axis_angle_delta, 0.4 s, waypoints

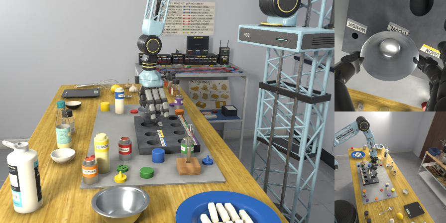R 610 -140 1006, 0 0 -100, -1 100 0, 95, tips 0 -63 176, 30 95 176, 0 56 178, -30 95 176. Base. Camera 1219 1116 1455, -46 -83 -31, -88 48 2

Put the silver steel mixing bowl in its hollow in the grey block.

position: 0.2 0.0 -0.7; rotation: 0.57 -0.82 0.08 0.1; gripper: 8.0; thumb: 0.0 0.7 0.0; index: 0.0 0.0 0.0; middle: 0.0 -1.2 -0.1; ring: 0.0 0.0 0.0
base: 0.0 0.0 0.0
